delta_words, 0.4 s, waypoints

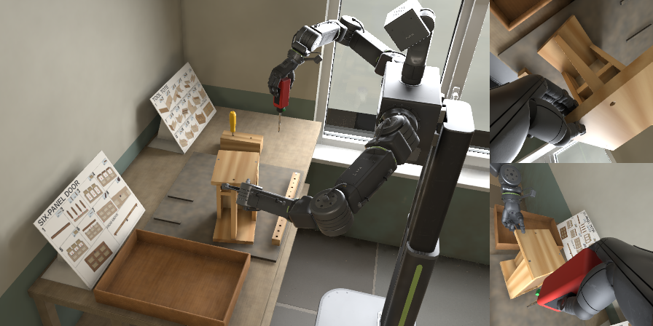R 143 803 1539, -2 100 -6, -88 -5 -47, 36, tips 7 15 103, 15 62 105, 3 65 105, -13 57 102, -24 60 92. L 28 1029 1304, 8 0 100, 0 -100 0, 9, tips 14 -27 104, 21 -49 106, 6 -49 105, -9 -36 47, -18 -35 42. Base. Camera 2134, 1 58 81, 100 -2 0

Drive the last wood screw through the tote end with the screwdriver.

R right 62 down 5 away 88 cw 1 close 15t507547477i502471489m501482495r502500500l500500500 L right 0 tipaway 0 close 9t508455467i492533479m497525483r500500500l501501501 B500500500
